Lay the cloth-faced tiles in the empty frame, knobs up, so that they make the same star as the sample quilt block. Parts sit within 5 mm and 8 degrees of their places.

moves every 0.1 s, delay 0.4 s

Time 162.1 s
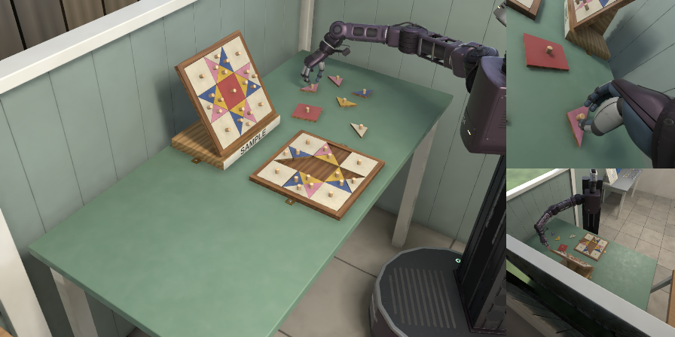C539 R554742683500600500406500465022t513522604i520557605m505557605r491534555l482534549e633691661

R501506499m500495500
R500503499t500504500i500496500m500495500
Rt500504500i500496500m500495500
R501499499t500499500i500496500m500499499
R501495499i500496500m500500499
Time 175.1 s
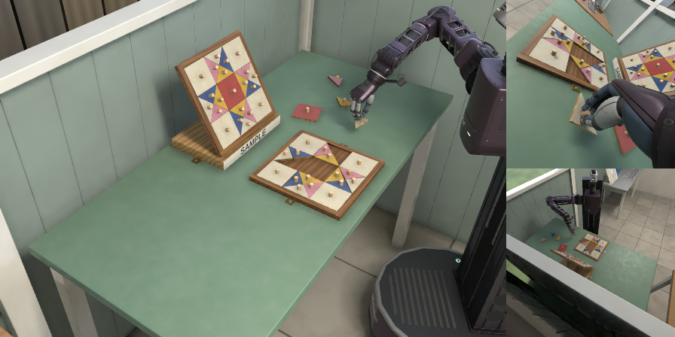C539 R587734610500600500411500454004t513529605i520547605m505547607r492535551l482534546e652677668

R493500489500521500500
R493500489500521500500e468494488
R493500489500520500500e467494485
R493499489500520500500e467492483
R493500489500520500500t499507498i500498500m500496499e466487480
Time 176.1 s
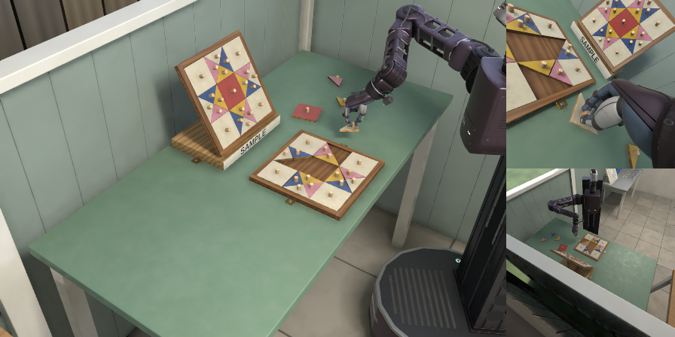C539 R579735600500600499403500525005t513529605i520547605m506547606r492535550l482534545e621670655

R493499489500520500500r500500499e478478463
R493499489500520500500m500495498e481480463
R493499489500520500500e484481462
R494500489500520500500e487482461
R494499489500520500500e490482461
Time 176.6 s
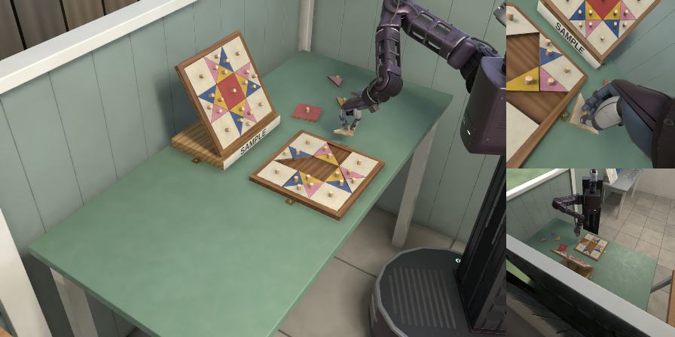C539 R575735595500600500419500558004t513530605i520547605m505547606r492535551l482534545e606654635

R493499489501520500500e491485461
R493499489501520500500e492491465
R493499489500520500500e493498474
R493499489500520500500
R494500490500519500500
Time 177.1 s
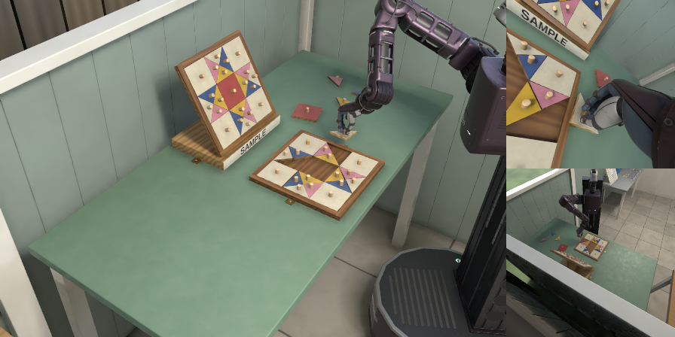C539 R572735590500600500445500583004t513530605i520547605m506547606r492535550l482534545e599645615

R495503491500520500500e494504479
R495505492500519500500e495503478
R496507493500516500500e494507484
R499510496500511500500
R500510499500506500500
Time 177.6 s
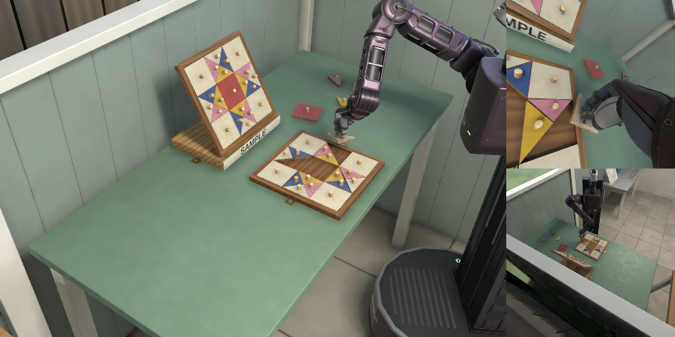C539 R568735585500600500478500598004t513530605i520547605m506547606r492535550l482534545e596646604

R500507499t500507498
R501504499t500506498
R501502499500500501500r500500501
hold
hold
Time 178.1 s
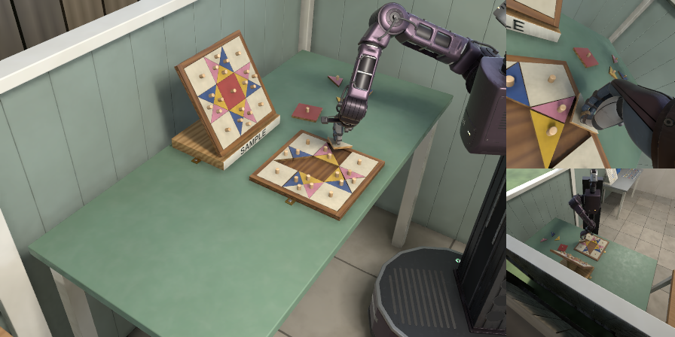C539 R567739583501600500500500600004t513530605i520547605m506547606r492535550l482534545e593650599

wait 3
R501499499
hold
hold
R502500500504501497500
R502501500508503495500e497505482
R500503498510502494500e497504473
R499504497508501495500e498504472
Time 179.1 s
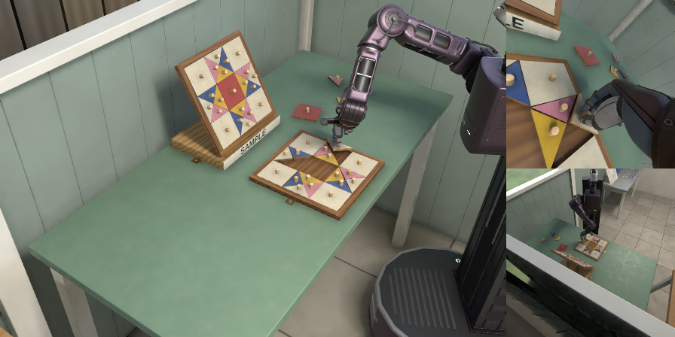C539 R567740583500600500500500600005t513529605i520547605m506547606r492535551l482534545e593650599

R500505498505500497500e498505482
R500506499
R499504499
R499502498
R500501498498500501500
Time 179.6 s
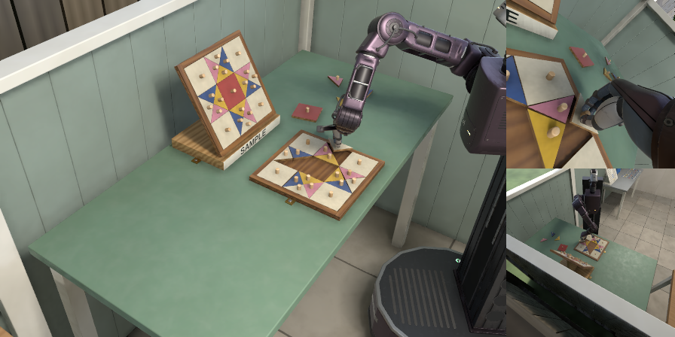C539 R567742583508599512502488599005t513529605i520547605m506547606r492535551l482534545e592653589

R501501499496500503500
R502502501493500505500
R503502502491500506500
R503502502493500505500
R502501502496500503500
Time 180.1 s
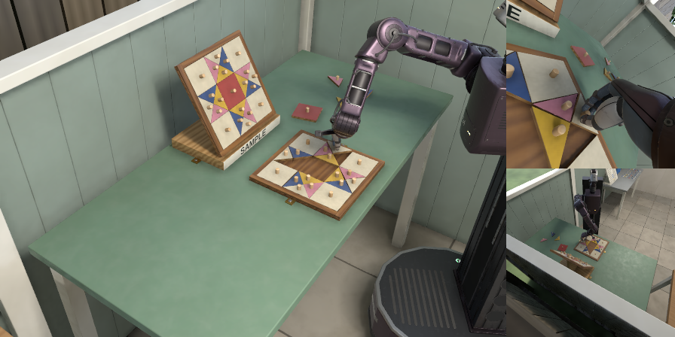C539 R566744582507599511502489599005t513529605i520547605m506547606r492535551l482534545e592654589

R501502500
hold
hold
R501501500
Rt499507498i500499500l500499501
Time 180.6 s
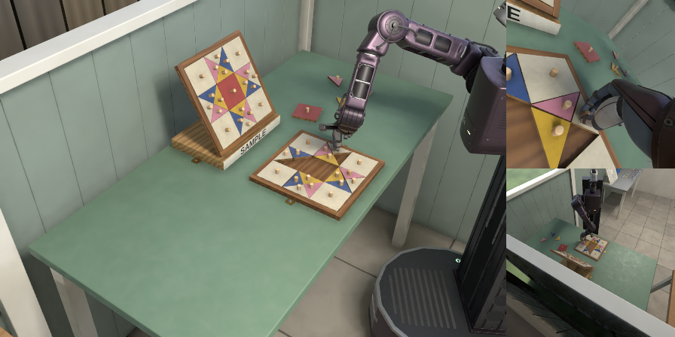C539 R567745583500600500502500600005t513529605i520547605m506547606r492535551l482534545e593651594

hold
Rt499506499m500497499
R501500499t500502500m500499500l500501499
Rt500499500i500501500m500501500l500501499
Rt500497500i500503500m500503500
R500499500t500495500i500505500m500505500
R500498500t500492499i500510499m500511499r500500502l500500501
R501496499t500495499i500508499m500508499r500499502
R501490499t500498499i500505500r500499503l501498503
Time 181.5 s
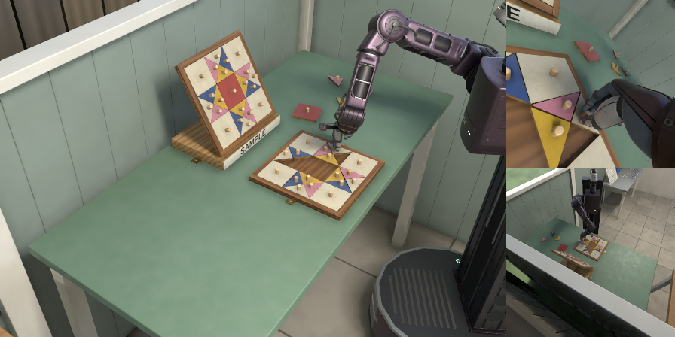C539 R567745583500600500502500600008t513527605i520548606m506548606r492535551l482534545e593651594

R501484500500499500500
R500481507500495500500r500500502l501499502
R500482515500490500500l500500502
R499488528500485500500r500500501e510489532
R498495539500481500500m500499500e511496545
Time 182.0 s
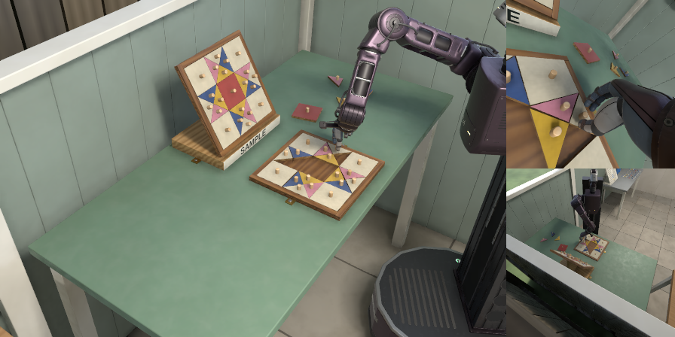C539 R567741583500600500501500600023t513522604i520557605m506557605r492533554l482533548e594649595

R499499545500480500500e514500551
R500499545500480500500e518503554
R501499545501481500500e522510559
R501500544501482500500e527516560
R502500545500482500500e533519559
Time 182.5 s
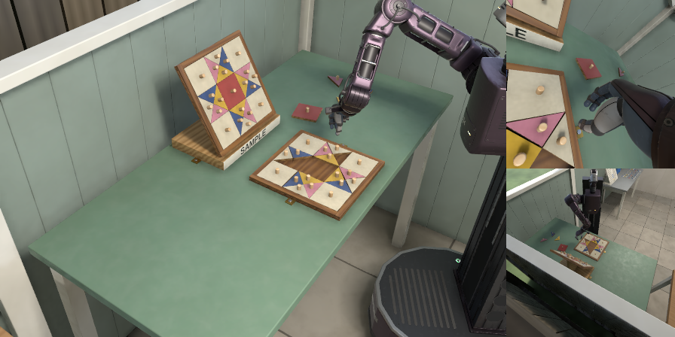C539 R566737599500600499474501597022t513522604i520557605m506557605r492533555l482533550e599644613

R503500545500482501500e540520557
R504499544500483501500e544521551
R504500544501484500500e547525546
R504499543500484500500e550530541
R505500544500484500500e553536537
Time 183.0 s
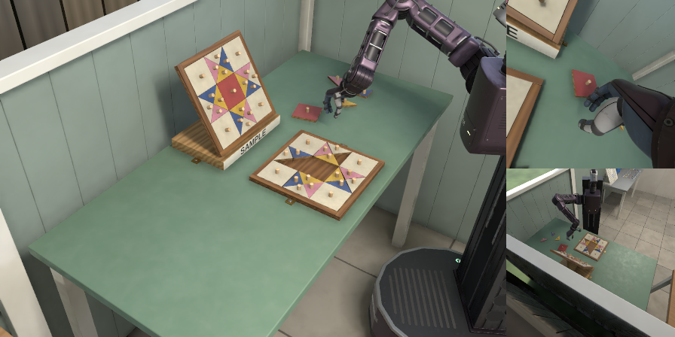C539 R566736623500600500444501583022t513522604i520557605m506556605r492533555l482533550e615651644

R507500544500485501500e552538529
R508500545501486501500e550537522
R508499544501486500500e543530514
R509500545500486500500e539525510
R509500544500487500500e533518506
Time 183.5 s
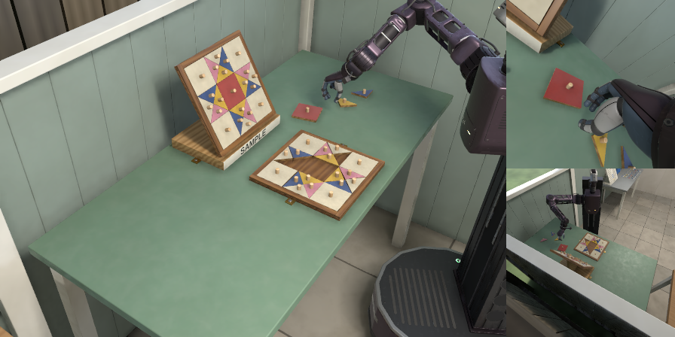C539 R568736646500600499423501563022t513522604i520557605m506556605r492533555l482533550e640667664

R510499544501487500500
R511499544501487500500
R511499543500488501500
R512500542500489500500
R512500542501490500500
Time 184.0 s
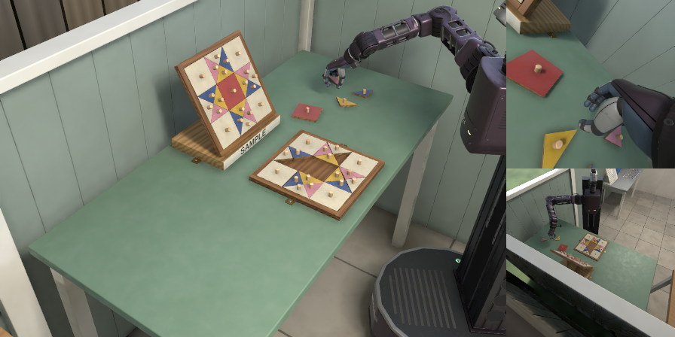C539 R572736670501600500410501543022t513522604i520557605m506556605r492533555l482533550e659679669

R512502538501490500500
R511506533501490500500
R508509523501492500500
R504510513501495500500
R502509506
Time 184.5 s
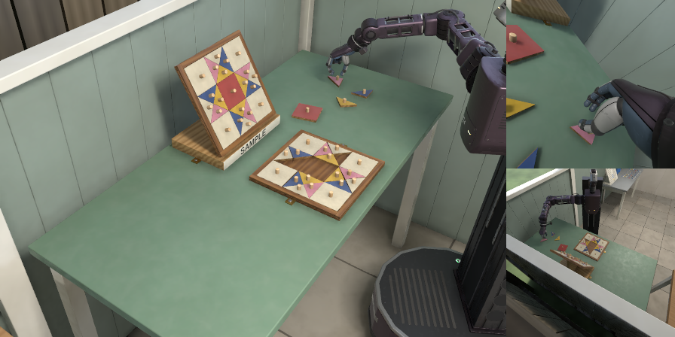C539 R578737692500600499403500525022t513522604i520557605m506556605r492533555l482533550e664681669

R501506501500499500500
R501503499
hold
hold
hold
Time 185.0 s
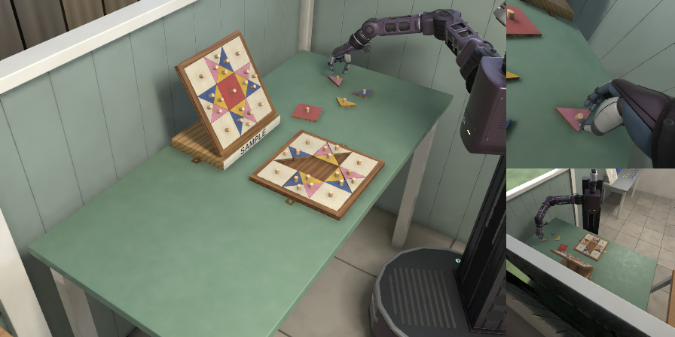C539 R580742700500600500401500517022t513522604i520557605m506556605r492533555l482533550e661681669

hold
hold
R499499498
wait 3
R500504498t500504500i500495500m500495500
R499509498
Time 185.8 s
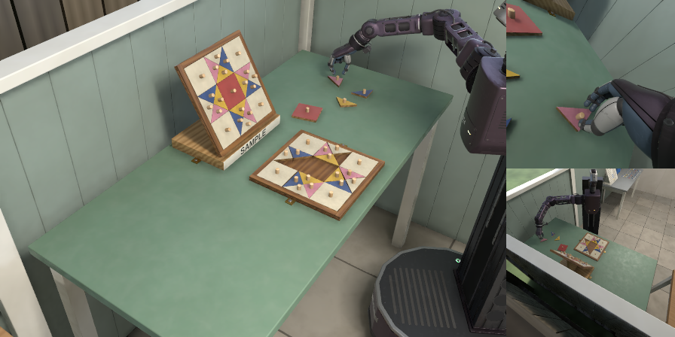C539 R580742699500600500401500516022t513522604i520557605m506556605r492533555l482533550e661681669

R499511498t500504500i500494500m500495500
R500509499t500504500i499494500m500495500
R501505499i500494500m500495500
R500503499t500504500i500494500m500495500
Rt500504500i500494500m500495500
Rt500502499i499498499m499499499
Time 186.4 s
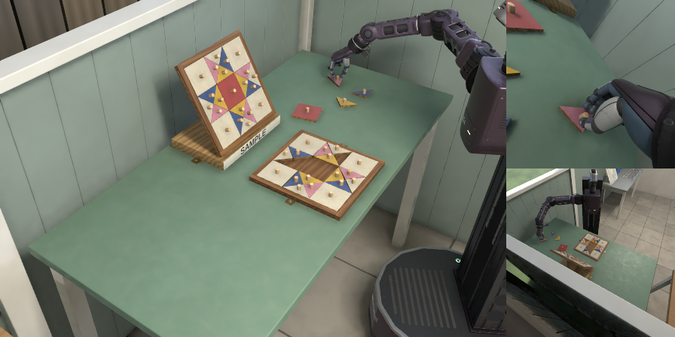C539 R580745699500600500401500516013t513526604i520551606m506551605r492533555l482533550e660681669

R500495498t500506498i499498498m499498498r500501499l500500499
R500489498r500500498l500500498
R498480493501499500500i500498499m500497499r500500497
R496475486500498500500l501500498
R491475474500496500500
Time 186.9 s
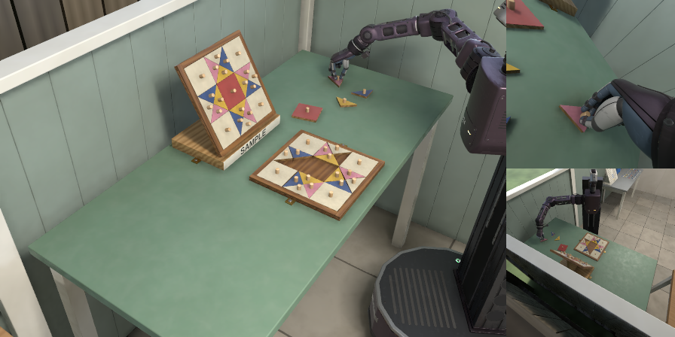C539 R580746699500600500401500516006t513528604i520545605m505547605r492534555l482533550e659681669

R486479462500495500500m500496499r500501499l500501499
R482487452500494500500
R480495447500494500500r499501499l500501499
R479499445500493500500t500506499
R479500445499493500500m500496498r500500499l500500499
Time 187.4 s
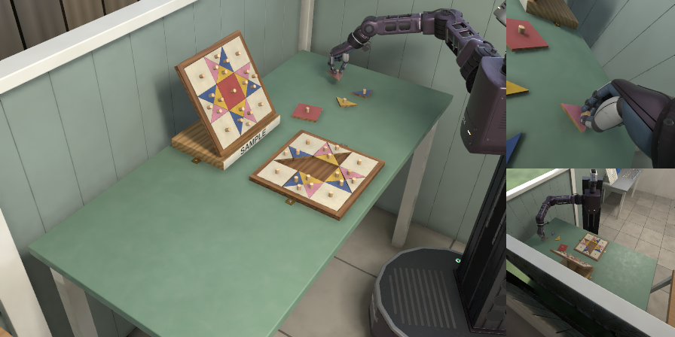C539 R576736690500600500401500512005t513529604i520545605m505547605r492534552l483533547e662680669

R480500445499493500500r500500499l500500499
R480500446500494500500
R480499446500494500500
R479499445500494500500e467490492
R480500445500493500500
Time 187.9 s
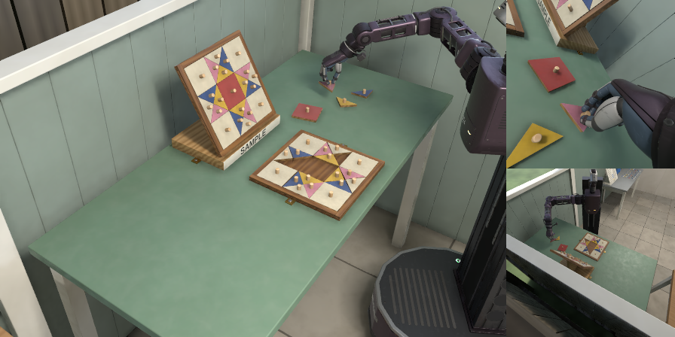C539 R566734662500600500400500500005t513529605i520545605m506547606r492534551l482534546e654678669

R479499445500493500500
R480500445499494500500
R480500445499494500500
R480499445500494501500e463493480
R480499446500494501500e463493477
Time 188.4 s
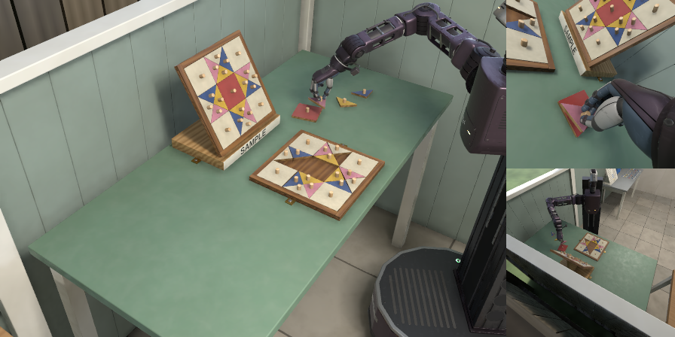C539 R555734634500600501401500488005t513529605i520545605m506547606r492535550l482534545e637674664

R480499446500493500500e462495473
R480500446500493500500e464497471
R480500446500494501500
R480499446500494501500
R480498446500494500500
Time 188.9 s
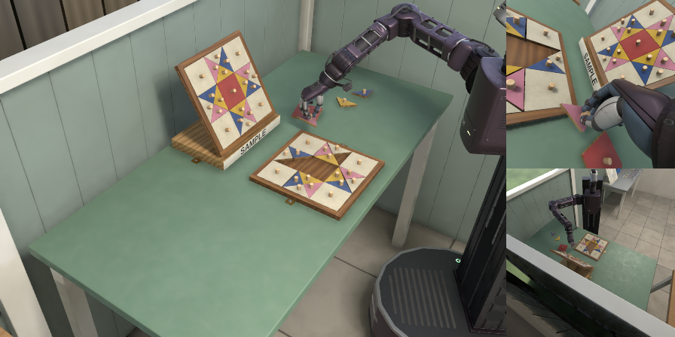C539 R545734606500600500403500477005t513529605i520545605m506547606r492535550l482534545e617671652

R481499447500494500500
R483502453499494501500t499507498m499495498r500501499e477503465
R486505461499494501500e482503469
R490508472500495501500
R495509483500496501500
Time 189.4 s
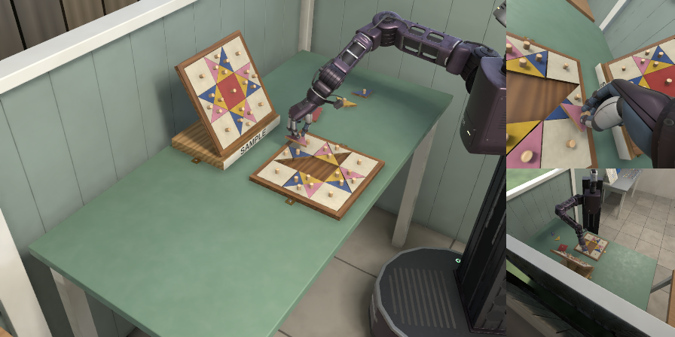C539 R534734578501600501406501467005t513529605i520545605m506547606r492535550l482534545e600672633

R499509493
R500507498
R500504499
R501502499
hold
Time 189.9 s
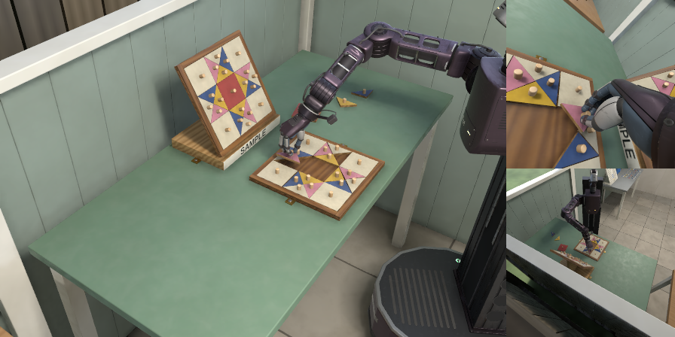C539 R529739565500600500409500459004t513529605i520545605m505547606r492535549l482534545e594674623

hold
hold
hold
hold
hold
hold
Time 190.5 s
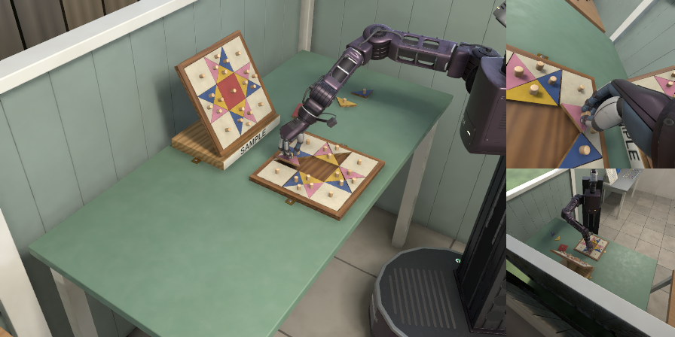C539 R529740565500600500409500459004t513529605i520545605m505547606r492535549l482534545e594675623

R501502499500496500500
R501504499500494500500
R500506499500495500500
R500506499
R501507498
R501506499
R500504499
R498502500
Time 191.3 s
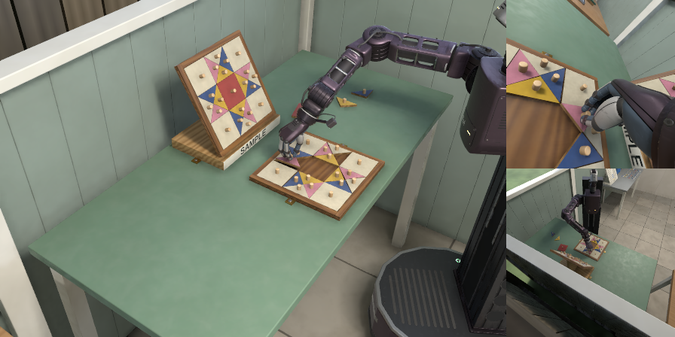C539 R529742565500600500411500454004t513529605i520545605m505547606r492535549l482534545e594677623

R497501500
R497501499
R499501499
R500502499
hold
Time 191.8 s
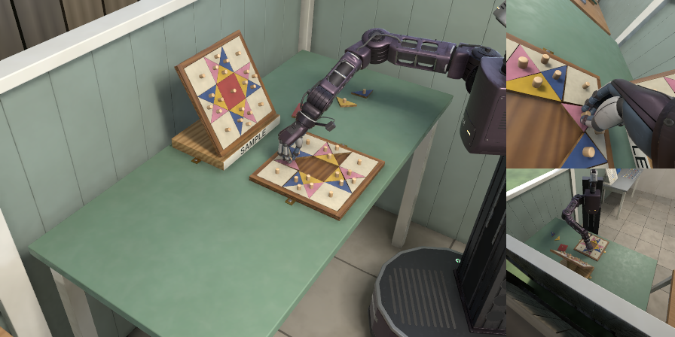C539 R528745566500600500411500454004t513529605i520545605m505547606r492535549l482534545e593679622

R501501499
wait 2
Rt500503499i500499500m500498499
R501500499t500501500i500499500m500499500
Rt500498500i500502500m500502500
Rt500496500i500505500m500504500
R501499499t500492499i501512500m500510499r500500501l500500501
R501496499i500511500r500499504l500499502
R501490499t500497500i500507500m500506500l501499503
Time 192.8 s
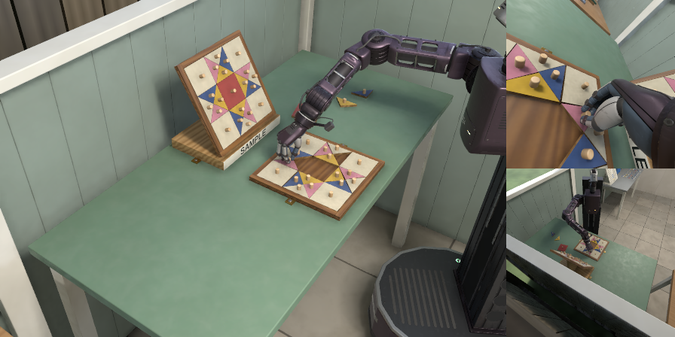C539 R528745565500600500411500454006t513528605i520545605m505548606r492535549l482534545e593679622

R501484501i499502500r500499504
R505480507501498500500l501499502
R511481515500495500500t500501500m500499500
R518487529500492500500r500500501l500500501e517491531
R525495540500491500500e524494539
